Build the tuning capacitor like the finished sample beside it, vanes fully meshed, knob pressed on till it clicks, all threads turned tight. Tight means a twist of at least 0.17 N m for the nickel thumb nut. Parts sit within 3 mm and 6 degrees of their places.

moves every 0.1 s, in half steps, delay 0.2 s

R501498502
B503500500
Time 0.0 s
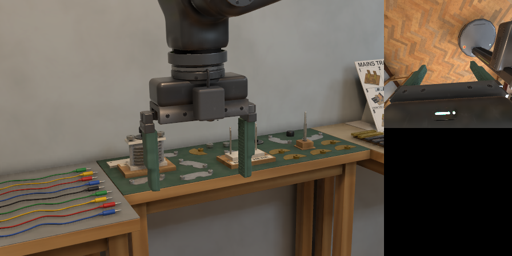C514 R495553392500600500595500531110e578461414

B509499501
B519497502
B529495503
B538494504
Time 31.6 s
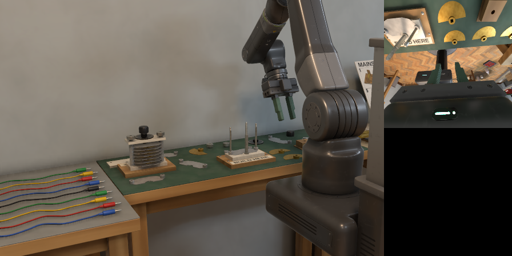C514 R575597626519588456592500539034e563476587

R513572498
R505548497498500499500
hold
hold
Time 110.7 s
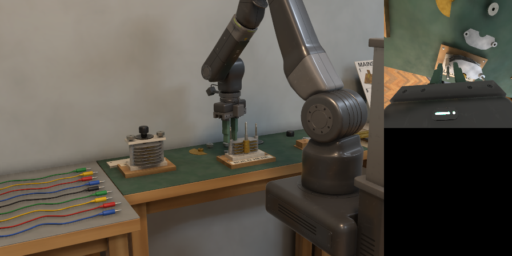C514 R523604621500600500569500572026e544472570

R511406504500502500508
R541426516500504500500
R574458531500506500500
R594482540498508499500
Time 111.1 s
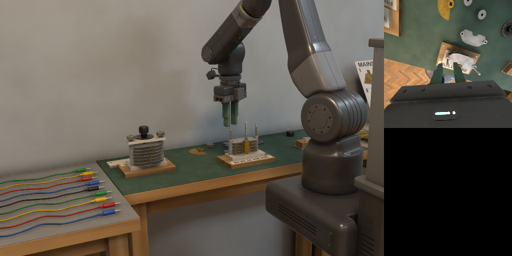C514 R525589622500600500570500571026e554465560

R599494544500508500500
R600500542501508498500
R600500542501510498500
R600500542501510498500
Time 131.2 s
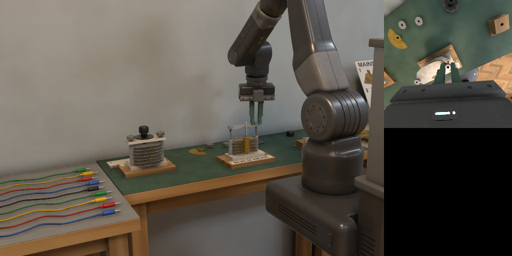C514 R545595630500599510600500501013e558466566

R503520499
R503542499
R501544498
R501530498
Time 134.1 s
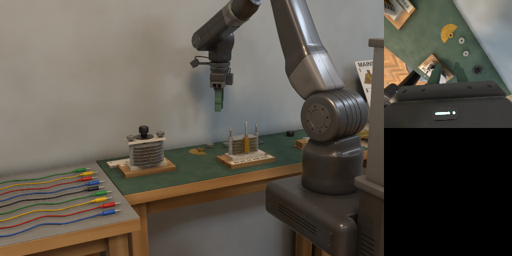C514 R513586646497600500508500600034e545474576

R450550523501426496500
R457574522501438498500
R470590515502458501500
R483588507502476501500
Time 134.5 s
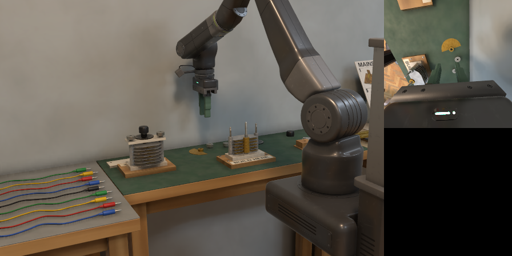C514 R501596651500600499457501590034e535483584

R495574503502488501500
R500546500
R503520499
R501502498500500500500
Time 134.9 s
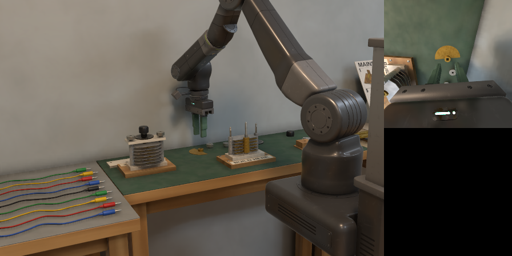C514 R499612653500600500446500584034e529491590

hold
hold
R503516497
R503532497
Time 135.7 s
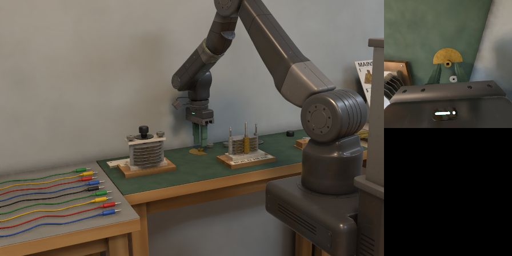C514 R499620652500600500446500584034e526496593

R503510499
R501502498
hold
R501498498500500500466
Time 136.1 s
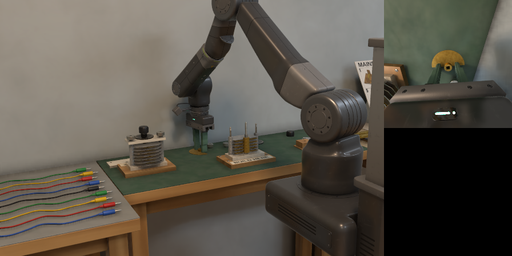C514 R499623652500600500446500584034e525497594

hold
hold
hold
hold
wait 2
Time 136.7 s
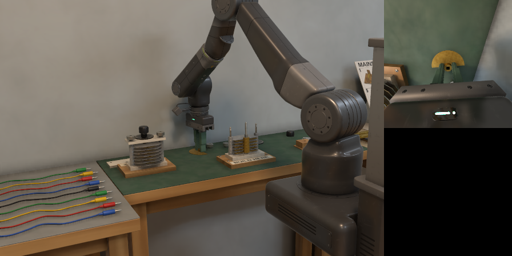C514 R499623652500600500446500584018e525497594

hold
R503474499
R503446499
R503420497
R504406495500504500500
R509400491500512500500
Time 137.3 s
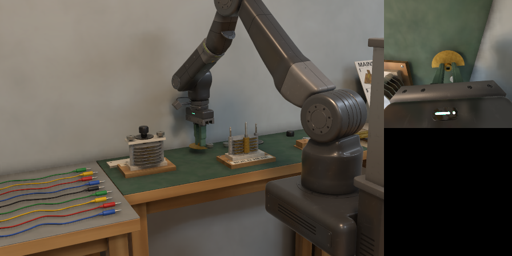C514 R499611652500600500446500584018e528492590

R518402485500522500500
R532412475500540500500
R543424466500556500500
R552446458500566500500
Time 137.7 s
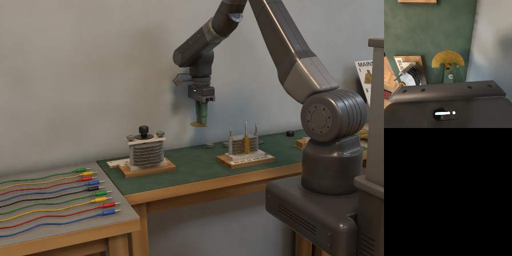C514 R503593649500600500462500592018e536481581

R555468455500570500500
R555486455498572499500
R555494455498574499500
R555498455500574500500
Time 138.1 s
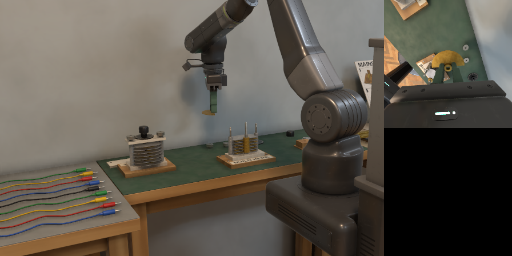C514 R514586640500600500511500599018e545472572

R553498454500572500500
R556498453500572500500
R555500455500572500500
R552498456500568500500
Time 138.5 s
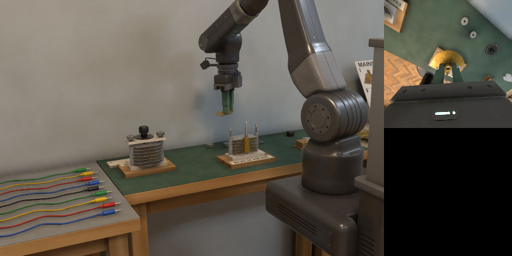C514 R527586629500600500566500575018e552467565

R545500460500562500500
R533510471500546500500
R521520482500528500500
R511514491500514500500
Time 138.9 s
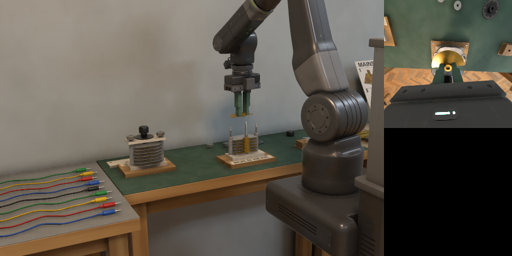C514 R535586622500600501589500545018e558464559

R505504497
hold
hold
R498506499
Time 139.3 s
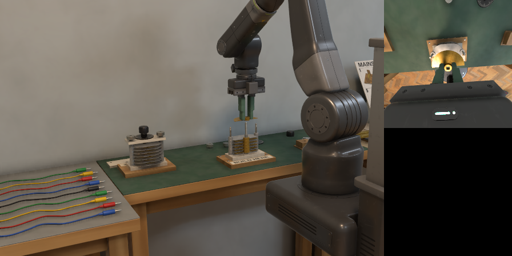C514 R536589621500600500592500540018e558464560

R498512499498500499500
R500516500
R503514499
R503508499
R501502498
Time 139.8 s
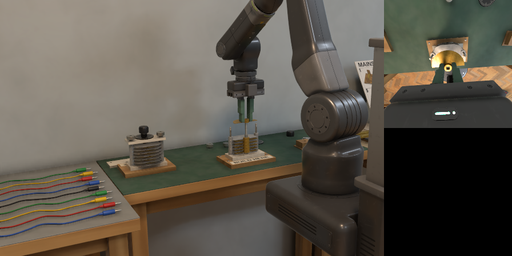C514 R536591622500600499592500540018e556465562

hold
hold
R501518498
R501538496
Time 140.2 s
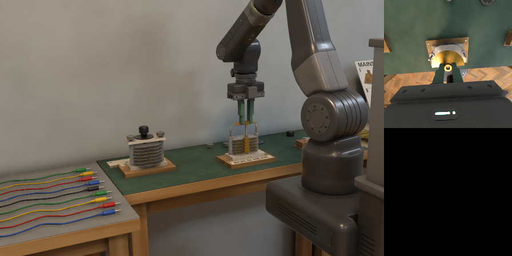C514 R536592622500600500592500540018e556465562

R501542498
R503534499
R503526497
R501522496
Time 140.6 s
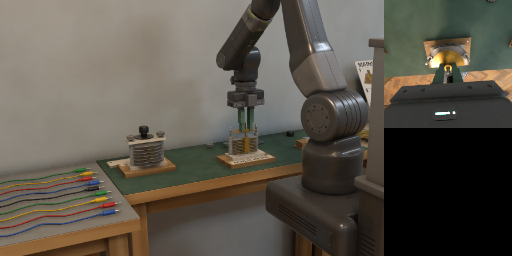C514 R536600622500600499592500540018e552468567

R501512498
hold
hold
hold
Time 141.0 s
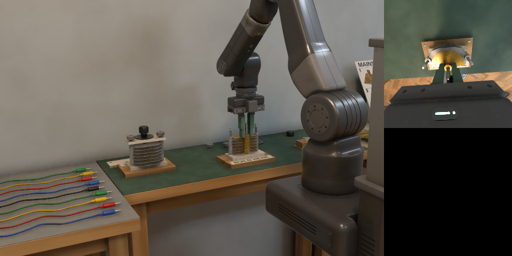C514 R536603621500600500592500540018e551469569

R501500498500500500513
hold
hold
hold
R503484499
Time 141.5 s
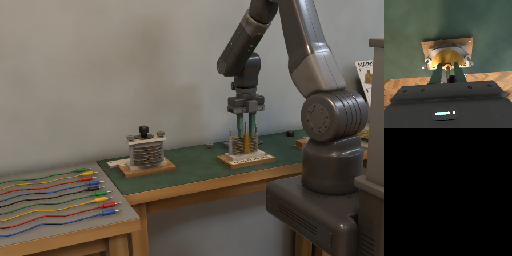C514 R536603621500600499592500540031e551469570

R503460499
R504432501502504501500
R508412507502512501500
R522424518500530500497
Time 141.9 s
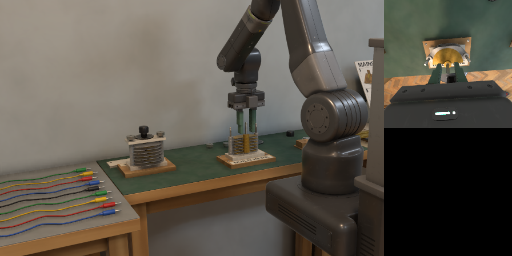C514 R536593622500600500593500538031e555466564

R536458531500556500500
R547488543498572499500
R552498547500576500500
R552500547501576498500
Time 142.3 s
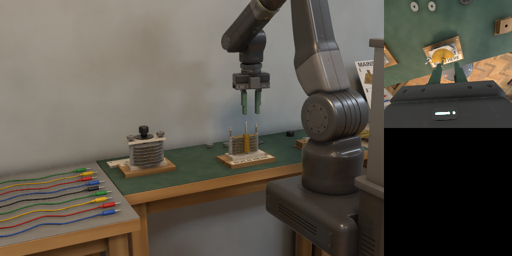C514 R544585629500600499600500497031e560464561

R551500544501576498500
R549500544500576500500
R551498544502576501500
R551498544501574498500
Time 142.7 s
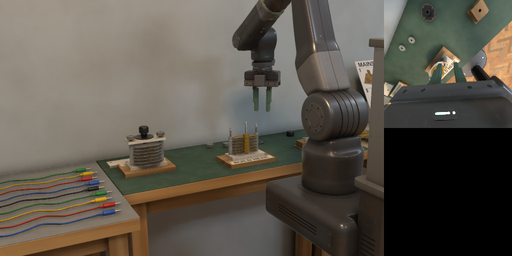C514 R554585638500600499586500449028e563466568

R551500544501574498500
R551500544500576500500
R551498544502576501500
R551498544503576499500
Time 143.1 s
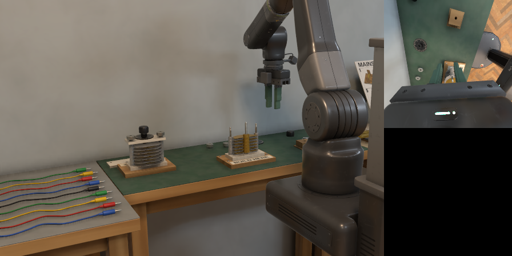C514 R564585648500600500546500411028e566469575

R549498544501576498500
R549498544500576500500
R549500544500576500500
R551500544501576498500
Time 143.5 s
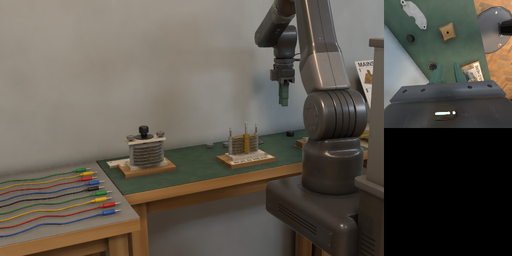C514 R575585657500600500492500400028e570472582

R551498544501576498500
R549504542502576501500
R549514542502576501500
R547534541501572498500
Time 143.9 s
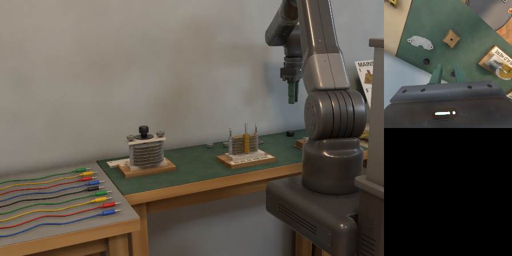C514 R586586667500600500439500420028e574477590

R544558540501568498500
R535578533500556500500
R525592521502538501500
R514588509503520499500
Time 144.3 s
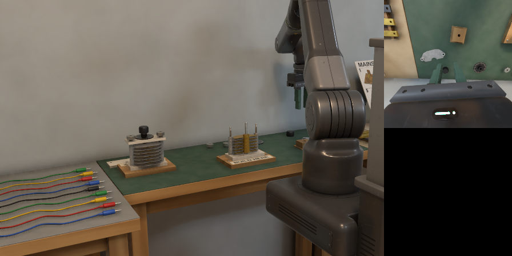C514 R595597676500600499409500459028e579486602

R504572501503508499500
R501546498
R499520497500502500500
hold
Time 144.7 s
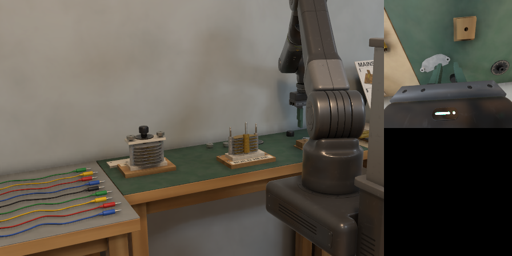C514 R597613678500600500405500468028e580494609

hold
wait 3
R497498497
hold
hold
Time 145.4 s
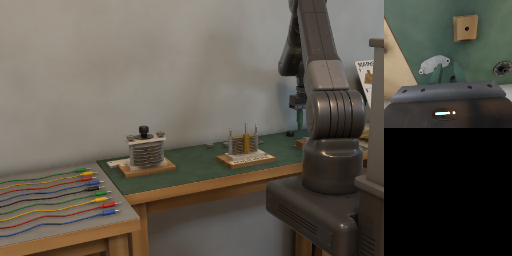C514 R597614678500600500405500468028e579494610

hold
R501520496500504500500
R501542496500508500500
R501546496
R499532497
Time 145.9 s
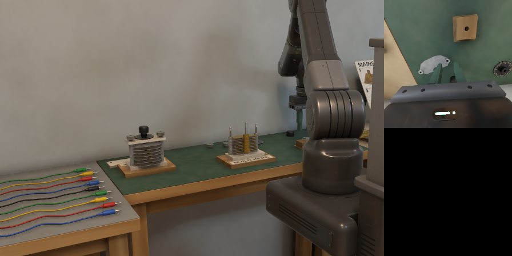C514 R597617677500600500405500470028e580496612

R499516497502502501500
hold
hold
R499498497500500500472
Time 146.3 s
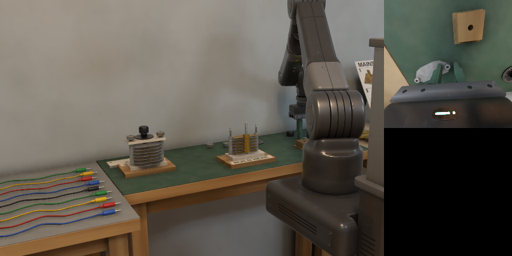C514 R597623677500600500404500472028e580499614

hold
hold
hold
hold
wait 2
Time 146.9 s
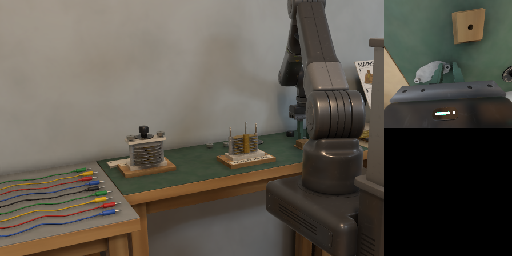C514 R597623677500600500404500472013e580499614

hold
R501470498
R499438497
R497410495501498498500
R494398492501494498500
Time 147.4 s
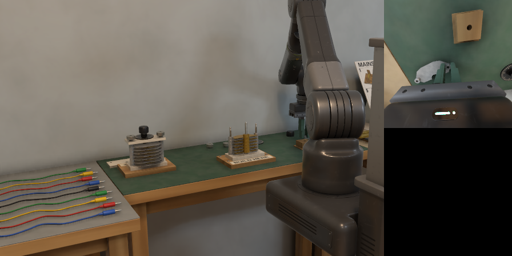C514 R597617677500600500404500472013e580495611

R487392487500482500500
R479394480500468500500
R466410470498448499500
R455432458498430499500
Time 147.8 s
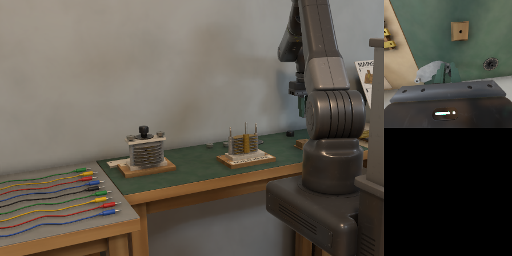C514 R595595675500600501408501460013e578484600

R450460454500422500500
R451480452500422500500
R450492454497422501500
R450496454499422502500
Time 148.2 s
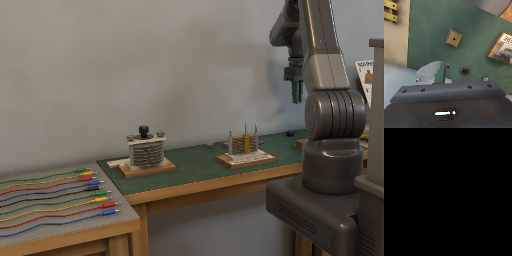C514 R584585665501600500448501414013e574476589

R450500454500420500500
R451500452500420500500
R451498452500422500500
R451498452500422500500
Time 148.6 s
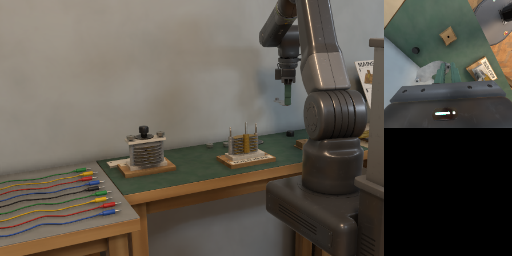C514 R574585657500600500497500400013e570472582

R450498454500420500500
R452498454498420499500
R453498453498422499500
R451500452499422502500
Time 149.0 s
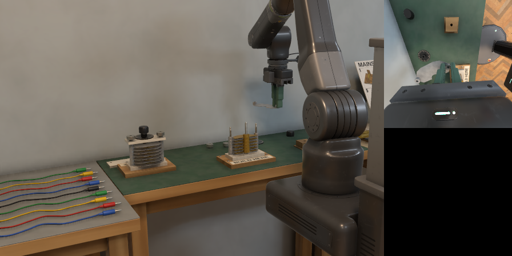C514 R564585647501600500553500415013e566469575

R450498454499422502500
R452498454500422500500
R454498455500422500500
R458502456500428500500
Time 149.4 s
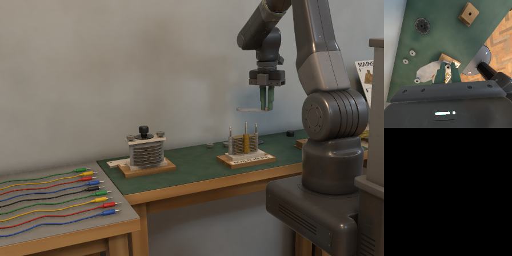C514 R553585638501600500591499459013e563466568

R467510466499446502500
R478520478499464502500
R489530490500482500500
R497532495
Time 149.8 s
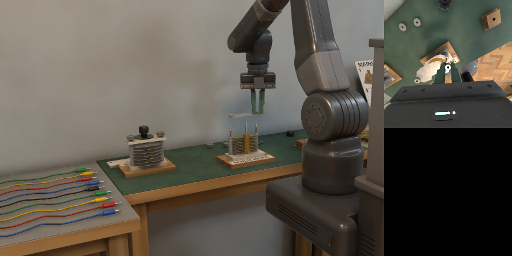C514 R546587630500600500600500499013e560465565

R501520498500500500500
hold
hold
hold
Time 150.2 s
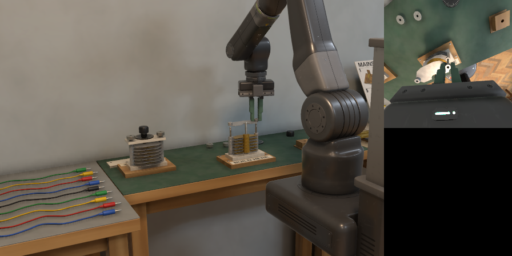C514 R545592630501600500600499502013e558467567

hold
hold
R502500501
hold
R503498499
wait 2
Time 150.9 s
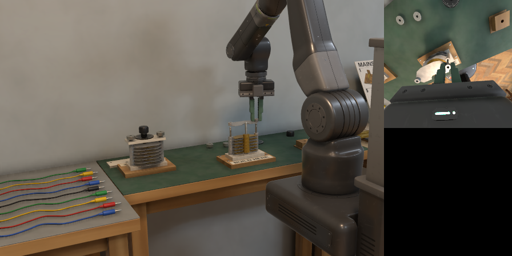C514 R545592630501600500600499502013e559467567

R501504498
R498506499500498500500
R498508499
R501508498
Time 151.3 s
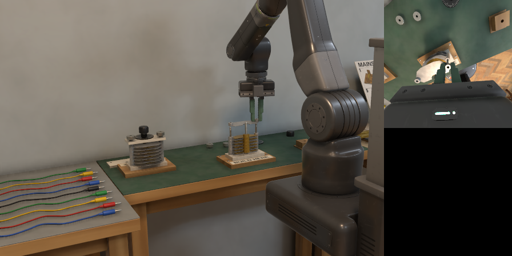C514 R545593630501600500600499502013e558467568

R501510498
R501510498
R501506498
R501502498
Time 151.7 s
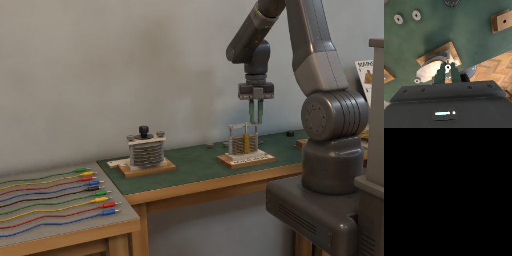C514 R545595630501600500600499502013e557468569

hold
hold
R501514498
R501528498
R501530498
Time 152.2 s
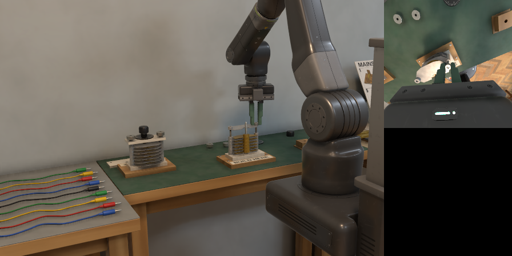C514 R545596630501600500600499502013e557468570

R500522500
R501510498
R501502498
hold
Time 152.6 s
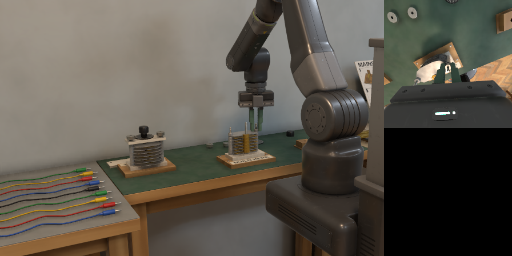C514 R545602630501600500600499502013e555470574

hold
R501500498500500500513
hold
hold
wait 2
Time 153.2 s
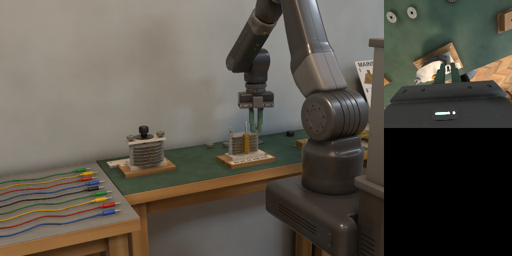C514 R545602630501600500600499502013e555470574

hold
R501484498
R501460498
R494436498500496500500
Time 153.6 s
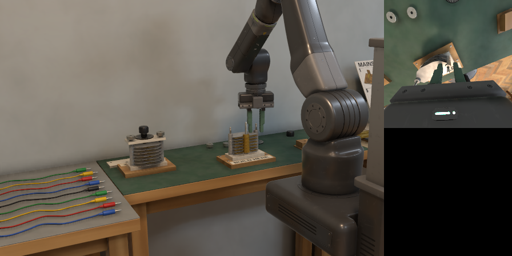C514 R545601630501600500600499502026e555470573

R482420498500490500500
R457432496500478500528
R424464494500462500500
R403490493498452499500
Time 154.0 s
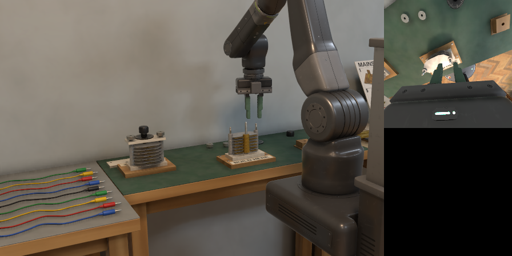C514 R539586630501600500599499514026e558465564

R397498493498448499500
R397500493499448502500
R399500494499448502500
R399500494499450502500
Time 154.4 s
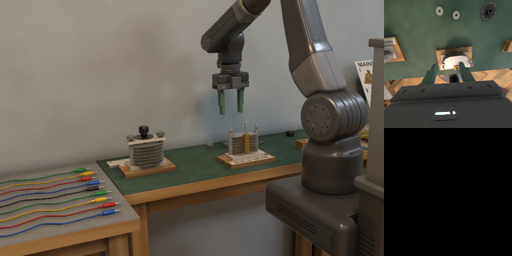C514 R516585629501600500587499550054e550468564

R399500494499450502500
R399500492501448503500
R399498492501448503500
R399498492500448500500
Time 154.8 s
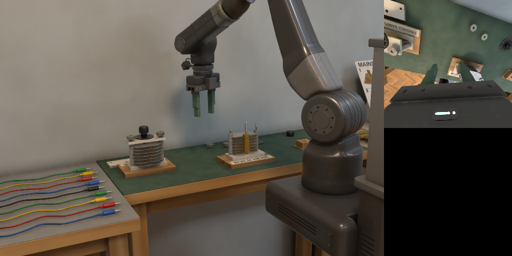C514 R497585628501600500565499576054e539472566

R399500494500450500500
R399500494499450502500
R401498492499448502500
R401500492499448502500
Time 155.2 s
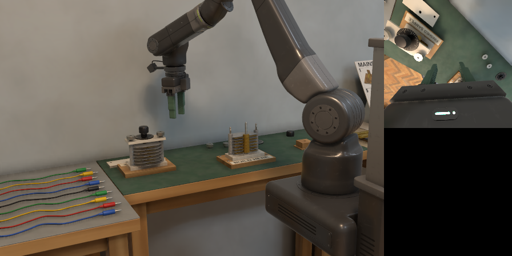C514 R472585626501600500528500596054e527479567

R401502492499450502500
R401510492500450500500
R405522494500450500500
R413542494499456502500
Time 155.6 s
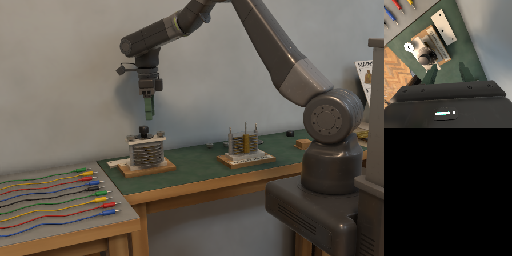C514 R453586625501600500495500600054e514488568

R428560495501462503500
R444576496501470503500
R463588496499480502500
R482586498499490502500
